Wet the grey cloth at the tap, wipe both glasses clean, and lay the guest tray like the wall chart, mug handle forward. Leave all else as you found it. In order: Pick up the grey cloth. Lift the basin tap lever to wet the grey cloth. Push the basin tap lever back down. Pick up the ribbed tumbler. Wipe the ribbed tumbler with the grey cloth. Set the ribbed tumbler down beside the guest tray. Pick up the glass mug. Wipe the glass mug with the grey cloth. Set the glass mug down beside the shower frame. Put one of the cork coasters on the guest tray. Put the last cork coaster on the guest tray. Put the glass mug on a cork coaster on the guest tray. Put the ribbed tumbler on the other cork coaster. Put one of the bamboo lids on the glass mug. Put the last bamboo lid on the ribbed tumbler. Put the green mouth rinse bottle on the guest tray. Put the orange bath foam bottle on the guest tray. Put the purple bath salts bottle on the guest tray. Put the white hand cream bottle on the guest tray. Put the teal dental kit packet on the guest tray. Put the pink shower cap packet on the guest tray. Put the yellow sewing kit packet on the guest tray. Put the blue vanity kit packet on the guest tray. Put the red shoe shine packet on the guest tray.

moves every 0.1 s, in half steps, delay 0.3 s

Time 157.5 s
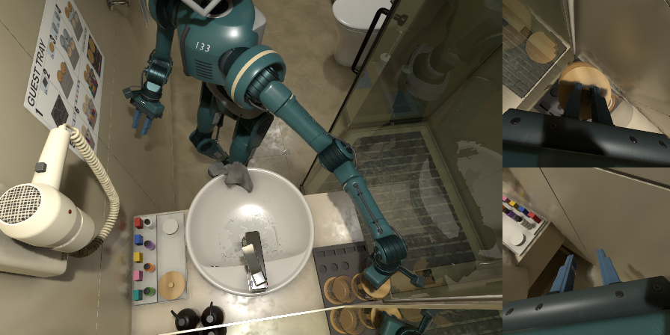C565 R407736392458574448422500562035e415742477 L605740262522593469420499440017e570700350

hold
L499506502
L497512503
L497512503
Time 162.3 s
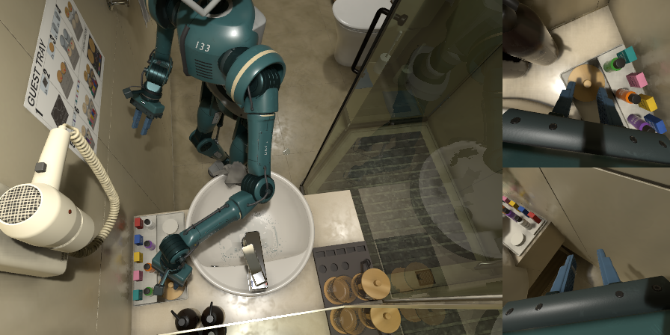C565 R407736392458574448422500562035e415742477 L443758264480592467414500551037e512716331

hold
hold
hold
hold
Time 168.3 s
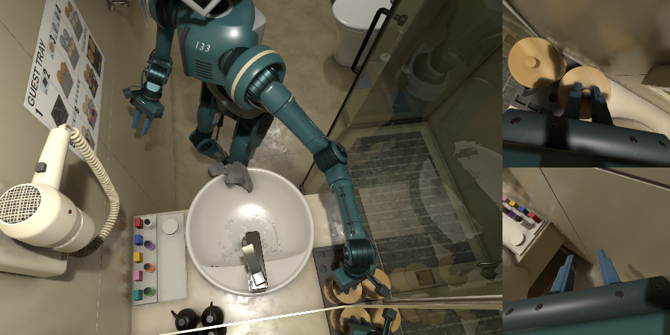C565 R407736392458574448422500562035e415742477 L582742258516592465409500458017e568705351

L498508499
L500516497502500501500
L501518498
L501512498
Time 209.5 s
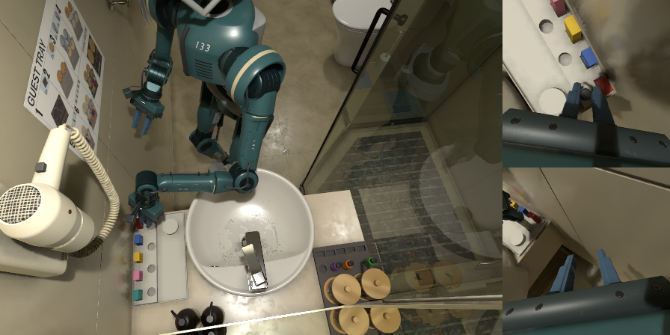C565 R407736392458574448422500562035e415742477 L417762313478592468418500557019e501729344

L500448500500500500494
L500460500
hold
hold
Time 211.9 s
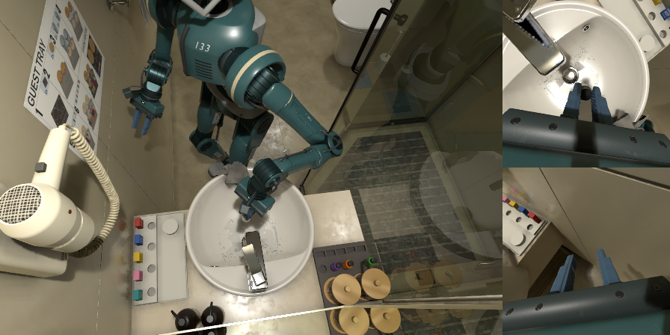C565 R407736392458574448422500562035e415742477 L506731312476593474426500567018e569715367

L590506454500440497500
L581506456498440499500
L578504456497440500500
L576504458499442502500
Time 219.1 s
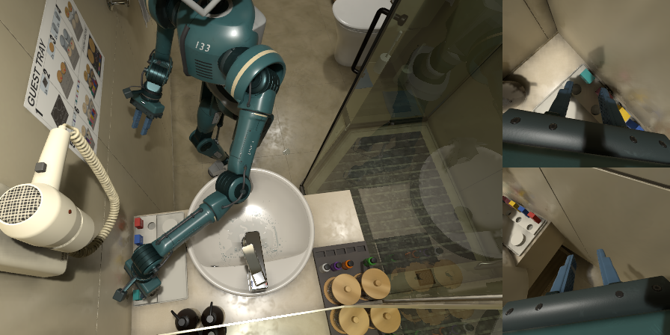C565 R407736392458574448422500562035e415742477 L421754259468590472434500575043e493708328

hold
hold
hold
hold
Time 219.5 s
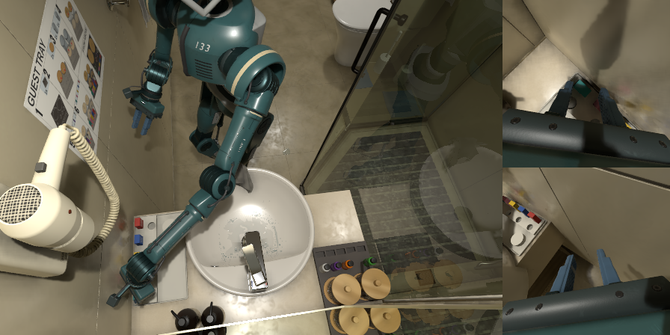C565 R407736392458574448422500562035e415742477 L416762257466590473437500578043e482703329

L504518498
L508532497
L504536498
L501528498
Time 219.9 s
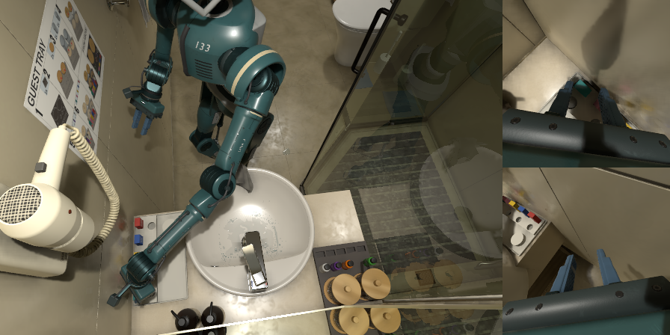C565 R407736392458574448422500562035e415742477 L416762257466590472437500578043e482703329

L500516500
hold
hold
L500500500500500500496
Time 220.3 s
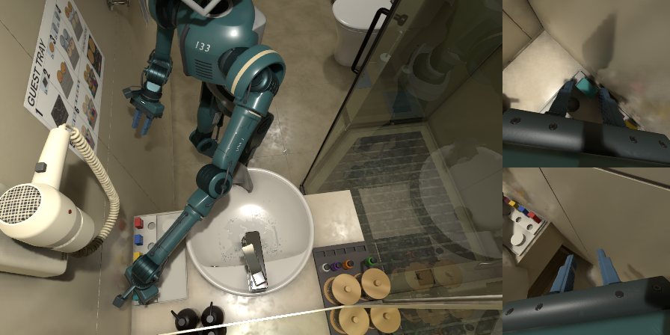C565 R407736392458575448422500562035e415742477 L418769257466590473437500578043e480702330

hold
hold
L500500500500500500496
hold
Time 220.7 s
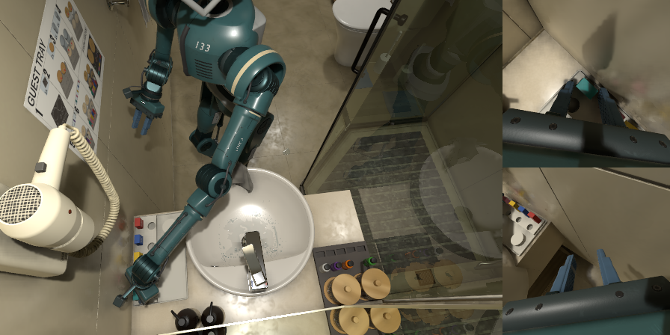C565 R407736392458574448422500562035e415742477 L417769257466590472437500578039e479702330

L500500500500500500496
hold
L500500500500500500496
L500496500
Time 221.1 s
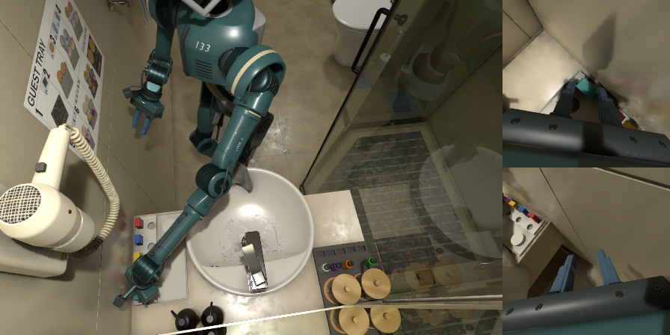C565 R407736392458574448422500562035e415742477 L417769257466590472437500578035e479702330

L500474500
L502456501
L503468500
hold
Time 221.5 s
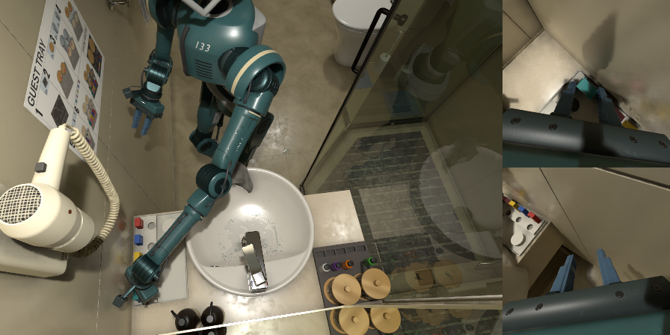C565 R407736392458575448422500562035e415742477 L417768257466590473437500578034e480702330

L498498499
hold
L502494501
L513466509
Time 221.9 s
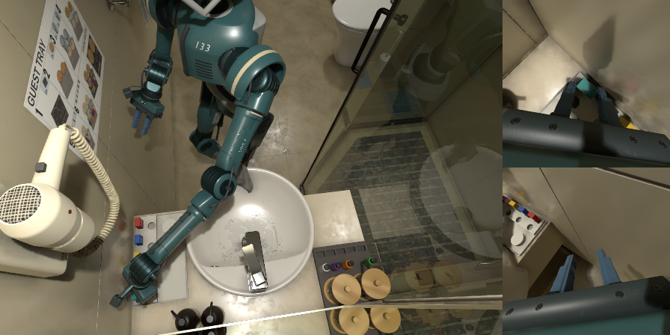C565 R407736392458574448422500562035e415742477 L418763257466590473437500578034e483704329

L530434521
L546408532
L561400543
L578418557501498498500
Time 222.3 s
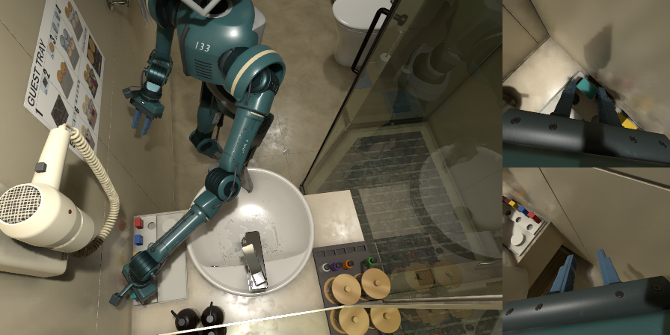C565 R407736392458575448422500562035e415742477 L419758258466590472437500578034e486705329

L593446570503496497500
L603474577505496497500
L609490579505496497500e625506518
L610500580504496495500
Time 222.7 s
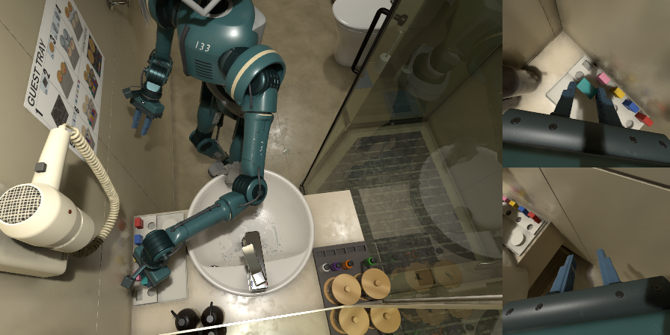C565 R407736392458575448422500562035e415742477 L433739268467590471436501577034e506710327

L611502583505496494500
L606502582e614490546
L606502579505496497500e602500562
L609504573505494497500e590508576
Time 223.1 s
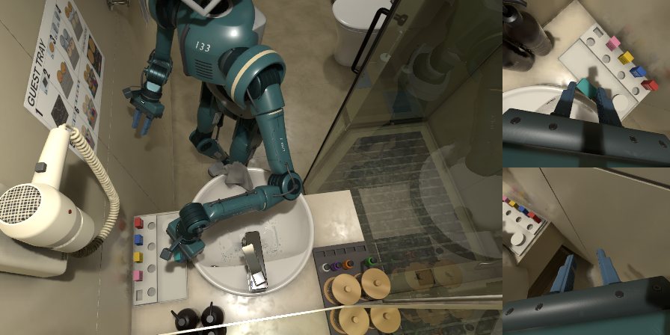C565 R407736392458575448422500562035e415742477 L456736285469591472434501575034e532712331

L610504569504492495500e578518590
L618504563501486496500e567526606
L623504554501480496500
L630506542500474497500
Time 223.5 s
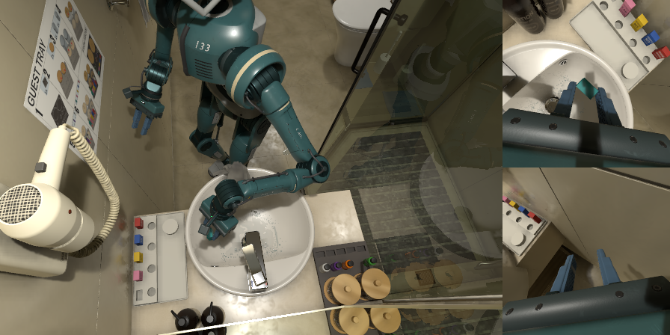C565 R407736392458574448422500562035e415742478 L478736302472592474432500573034e555712344

L635506530500468497500
L639506515497462497500
L639506502494458498500
L640508489494452498500
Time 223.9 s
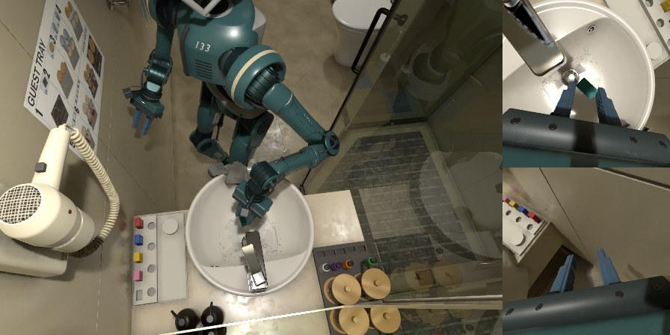C565 R407736392458575448422500562035e415742478 L505737312477593470421501562034e568718369

L639508478493446499500
L638508469493444499500
L638508464492444501500
L635506461492444501500
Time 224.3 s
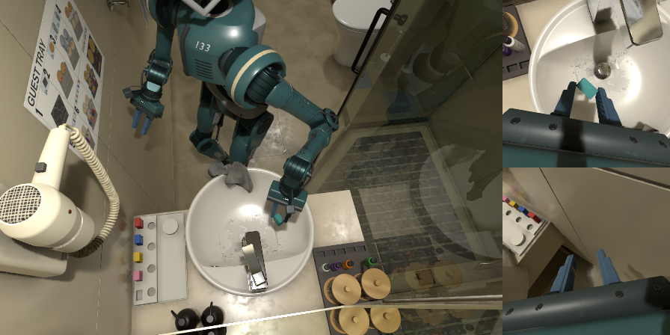C565 R407736392458574448422500562035e415742478 L534738311489591461406503533034e571720392

L634508462492442501500
L634508462492442501500
L635510464490442499500
L634522465490444499500
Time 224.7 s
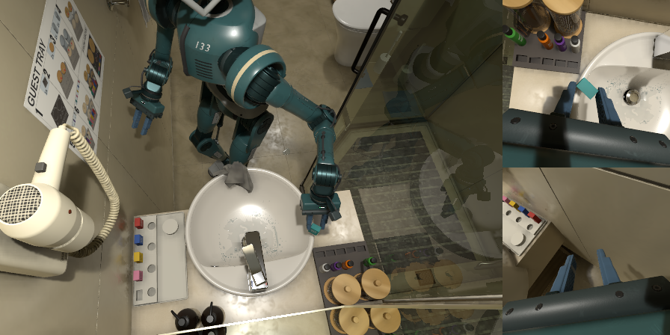C565 R407736392458574448422500562035e415742478 L563739304506589454400503493034e569721397

L628538471493448499500
L611566482494460498500
L589590492496472499500
L558592500497482497500
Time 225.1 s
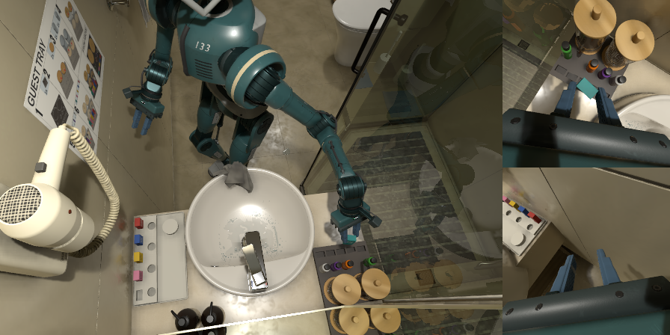C565 R407736392458574448422500562035e415742478 L591742296525586455412501453034e568722392

L533574502498490499500
L514546502
L504518501
hold
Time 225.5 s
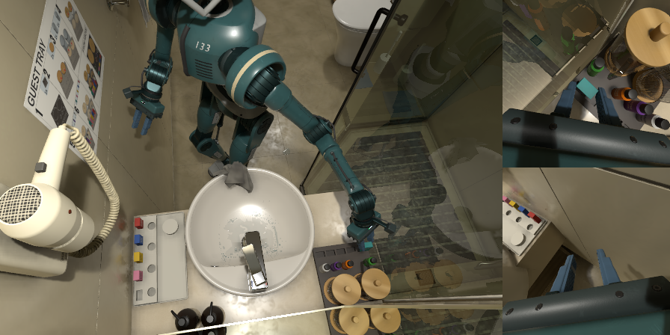C565 R407736392458574448422500562035e415742478 L608759294534584458422500438034e566725388

hold
L498504506494500495500
L495508509488500489500
L496510507491500492500
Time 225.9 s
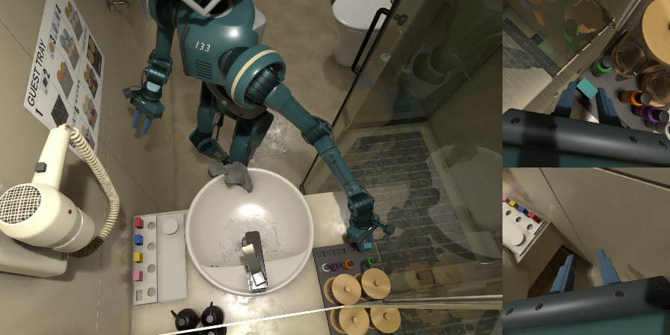C565 R407736392458574448422500562035e415742478 L609763294534584458422500437034e564726388

L500508500
L500508500
L497504500
L493502505
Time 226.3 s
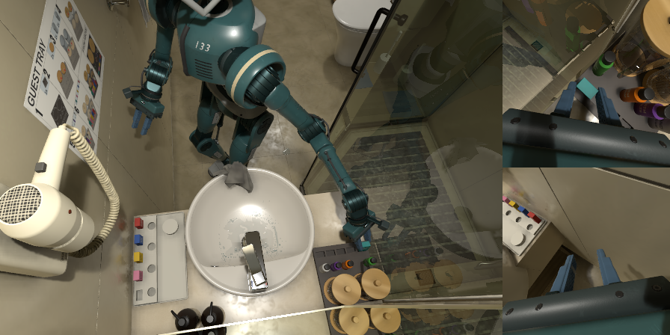C565 R407736392458574448422500562035e415742477 L608764296538580453422500437034e562728392

L493502505
L497502503
L500504500
L503508497508500507500
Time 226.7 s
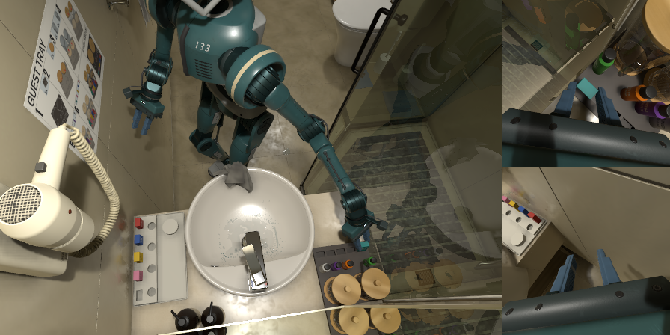C565 R407736392458574448422500562035e415742478 L607765296538580453422500437034e561729392

L504508495514500512500
L504502495511500509500
L501500498505500504500
hold
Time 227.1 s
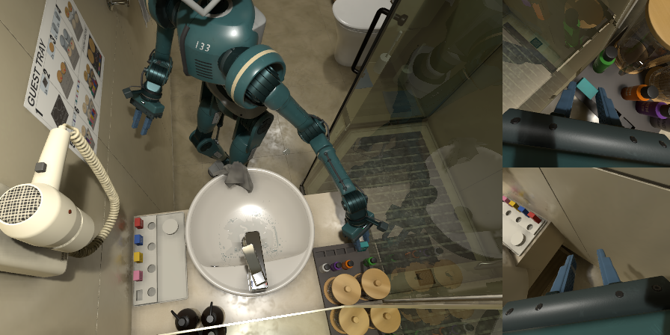C565 R407736392458574448422500562035e415742477 L608766296535583456422500437034e562729391

hold
L500500500500500500510
L500500500500500500507
hold
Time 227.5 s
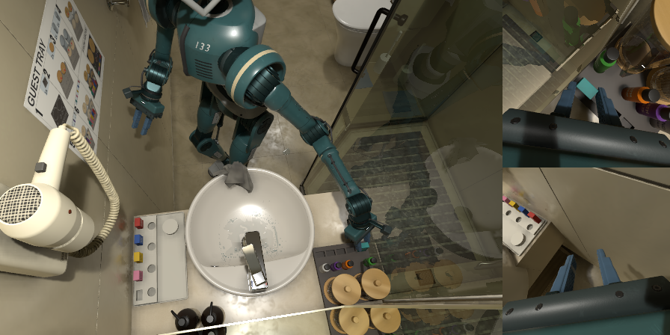C565 R407736392458574448422500562035e415742477 L608766295533585459422500437034e563727388

hold
L497496500
L482474503500504500500
L458450509502510501500
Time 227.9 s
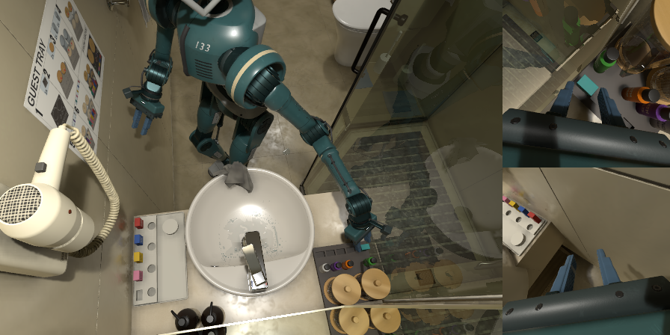C565 R407736392458574448422500562035e415742477 L608766295533585459422500437041e563727388

L420444515503522500500e508494533
L387452521504534501500
L369464526507542501500
L362470528507546501503
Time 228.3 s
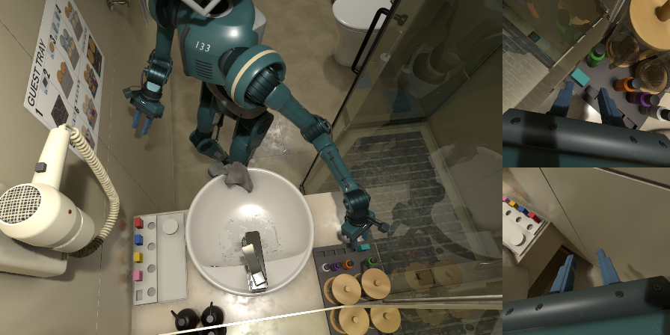C565 R407736392458574448422500562035e415742478 L601759297531585458419500441041e564727390

L360476529507550501500
L360478532509550502500
L360478532509550502500
L362478531507550501500
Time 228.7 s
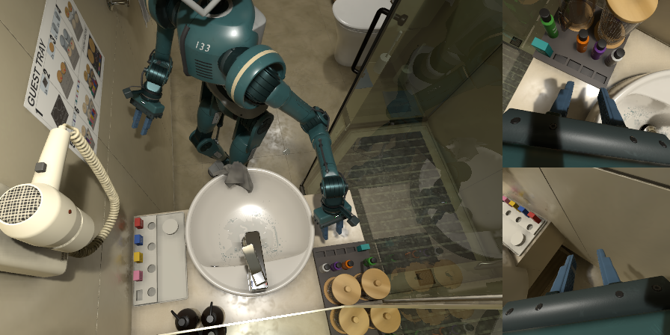C565 R407736392458574448422500562035e415742477 L573752302517587454405502469044e564726399

L359478528507550501500
L358480522508550499500
L356484513507546501500
L356486504507544501500
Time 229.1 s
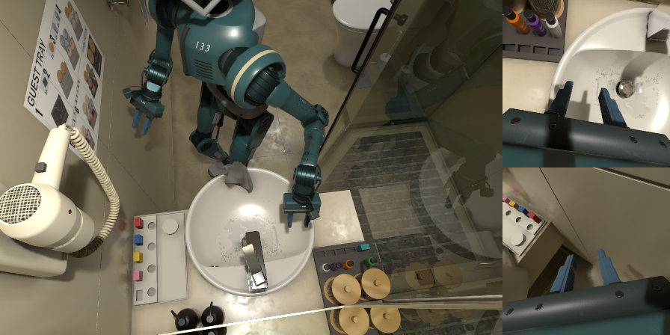C565 R407736392458574448422500562035e415742477 L543747309500590456400503505044e565725401

L356490494506540502500
L360494484504536501500
L361498471503532503500
L363500463502530501500
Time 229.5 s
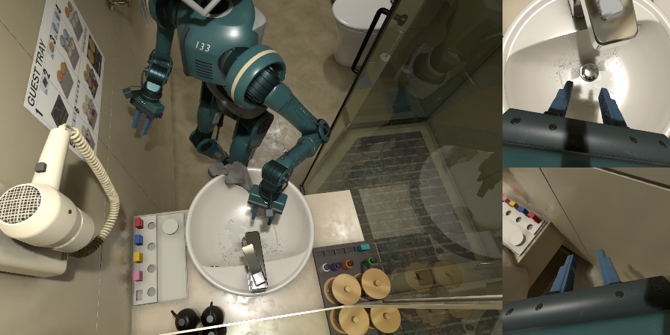C565 R407736392458574448422500562035e415742477 L513744312487592464408502538044e564726386

L365506454502526501500
L369508444500522503500
L372510436499518502500
L373512432497516503500
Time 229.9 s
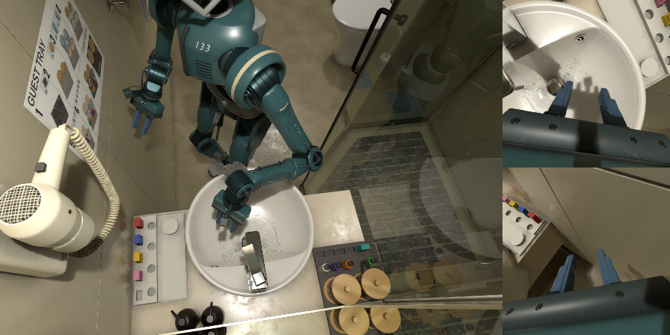C565 R407736392458574448422500562035e415742477 L483744306479593470418501558044e555726361

L375512433497516503500
L375514433497516503500
L375514433499516502500
L375518433499516502500
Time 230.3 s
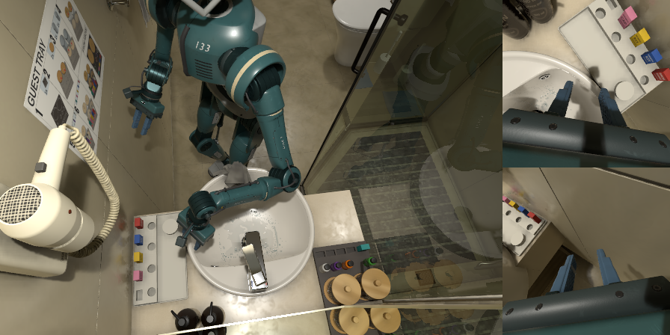C565 R407736392458574448422500562035e415742477 L456747293475593473427500568044e534724342

L378528436497514503500
L390540444497514503500
L422548459496510502500
L456548475496506502500
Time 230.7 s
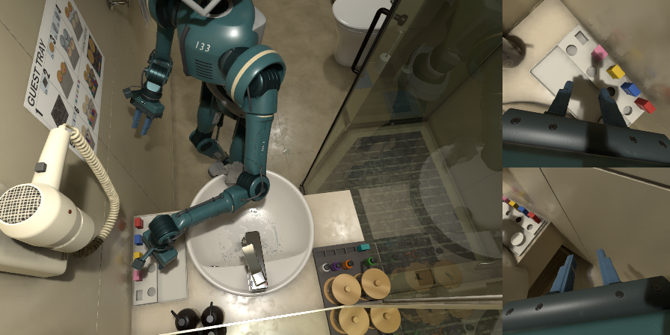C565 R407736392458574448422500562035e415742477 L430752279471593476435500576044e508720334

L482530487
L494510495
hold
hold
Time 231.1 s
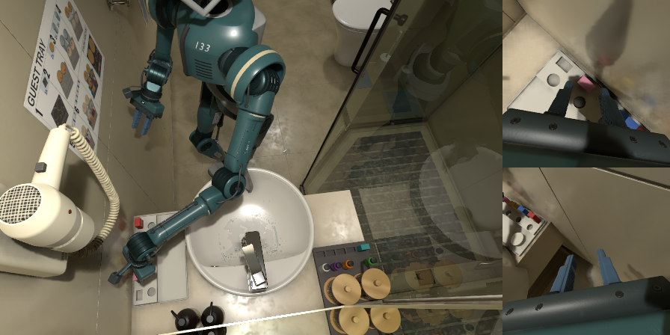C565 R407736392458574448422500562035e415742477 L416762272469592477440500580044e490714333

hold
hold
L501500498
hold
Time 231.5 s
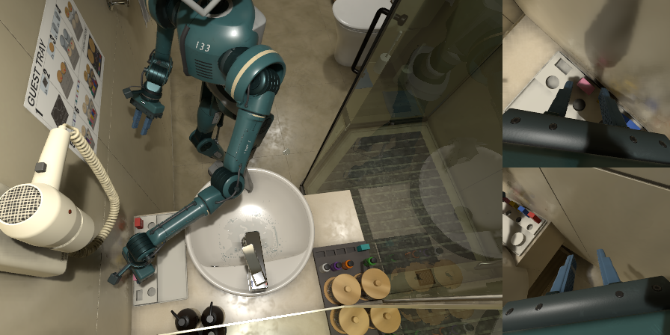C565 R407736392458574448422500562035e415742477 L416762271469592476440500580044e489714334

L501500498
hold
hold
hold
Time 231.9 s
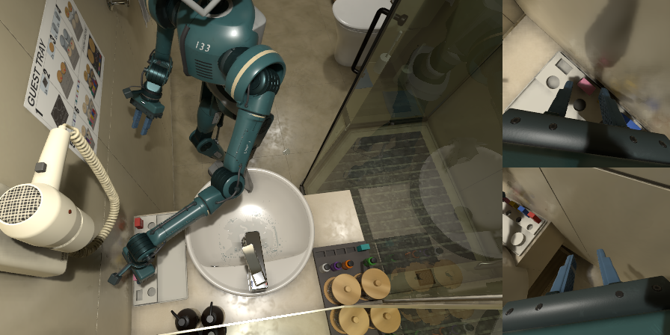C565 R407736392458574448422500562035e415742477 L416762271469592476440500580044e489714334

L499512502
L499526502
L497532503
L497528503
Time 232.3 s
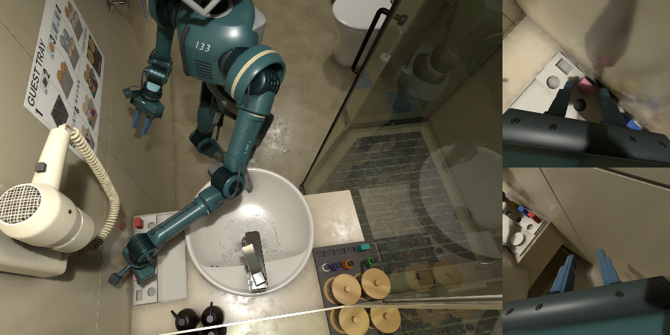C565 R407736392458574448422500562035e415742477 L416762271469592476440500580044e489714334

L499518502
hold
hold
L500500500500500500496
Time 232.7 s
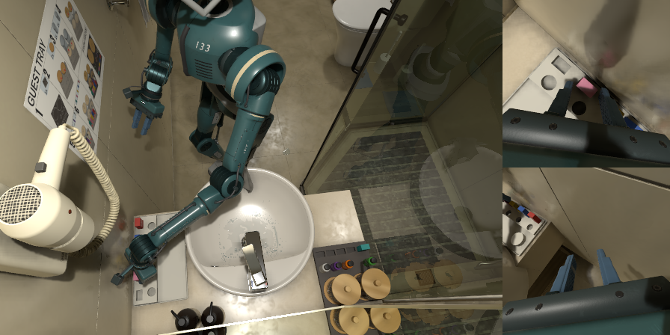C565 R407736392458574448422500562035e415742477 L416768272469592476440500580044e488715335

hold
hold
L500500500500500500496
hold
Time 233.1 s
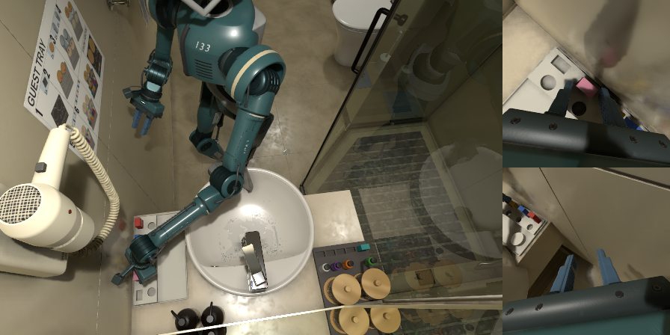C565 R407736392458574448422500562035e415742477 L416769272469592476440500580040e488715335

L500498500500500500496
hold
hold
L500496500500500500496
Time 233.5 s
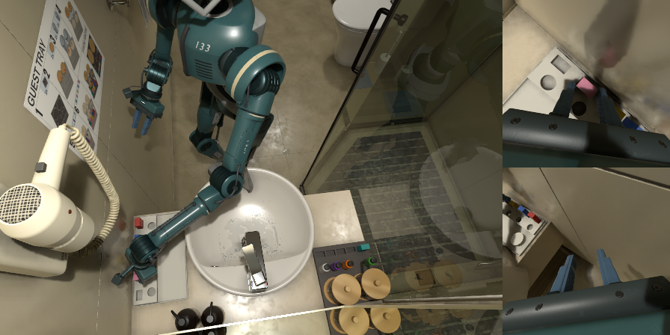C565 R407736392458574448422500562035e415742477 L416769272469592476440500580035e488715335

L500476500
L500458500
L500466500
hold
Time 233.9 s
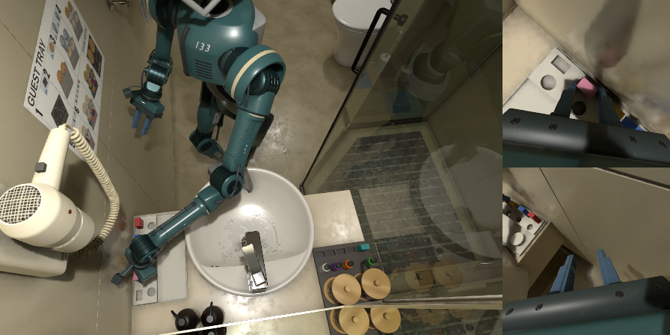C565 R407736392458574448422500562035e415742477 L416768272469592476440500580034e488715335

hold
hold
hold
hold
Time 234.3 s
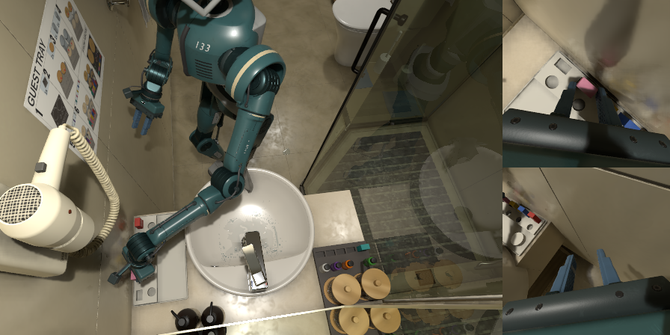C565 R407736392458574448422500562035e415742477 L416762272469592476440500580034e489714334

hold
hold
L518466510
L540430521
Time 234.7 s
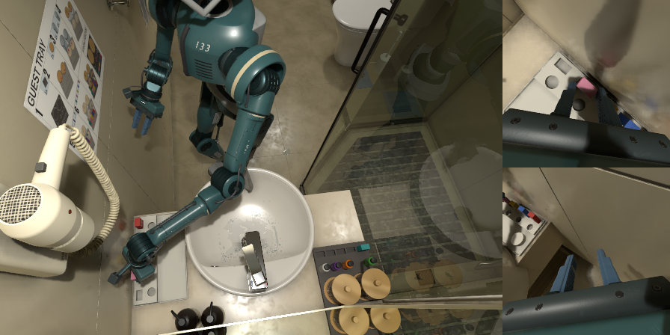C565 R407736392458574448422500562035e415742477 L415762272469592476440500580034e489714334

L567414532500498500500
L588422542501496498500
L606446555503492500500
L618472563503490500500
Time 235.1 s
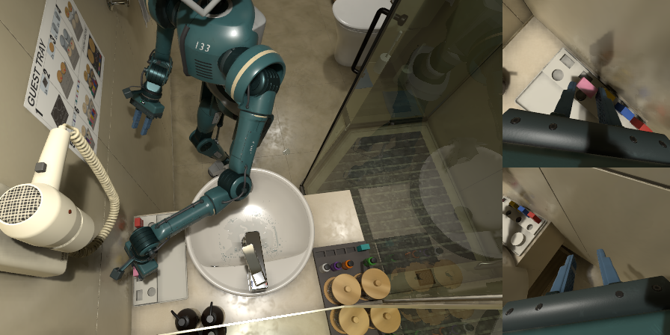C565 R407736392458574448422500562035e415742477 L421753275469592476440501580034e494716333

L624488565501490498500
L624496565501490498500
L622500567501490498500e618510553
L624500568501488498500e615506566
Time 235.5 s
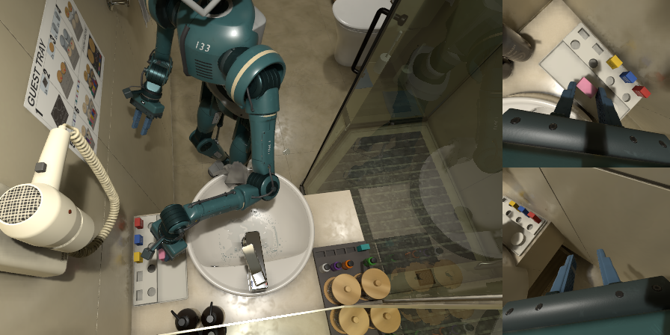C565 R407736392458575448422500562035e415742477 L444742287470592474435500576034e516720334

L626498565501486498500e609504576
L629498559501484498500e598504591
L630500549501480498500e584508608
L635502540498474499500
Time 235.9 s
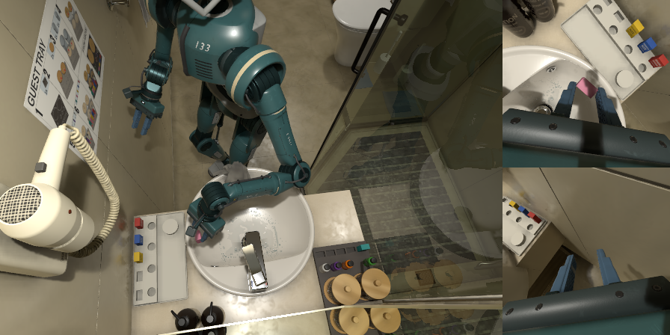C565 R407736392458575448422500562035e415742478 L470741301472592472429500571034e542723346

L639504529498468499500
L642504517497464497500
L643504503497458497500
L644504493496454499500
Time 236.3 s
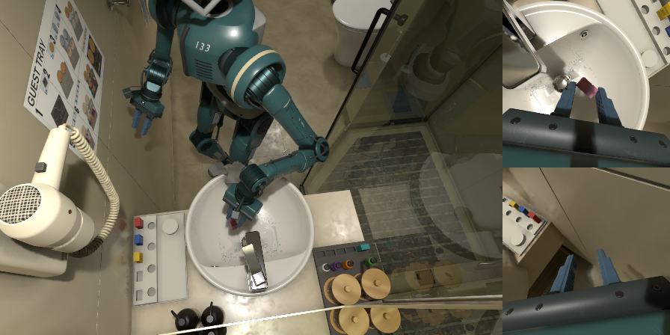C565 R407736392458574448422500562035e415742477 L497741311476591467419500559034e561724368

L646504481496450499500
L644506472496446499500
L643506463496442499500
L642508459496440499500
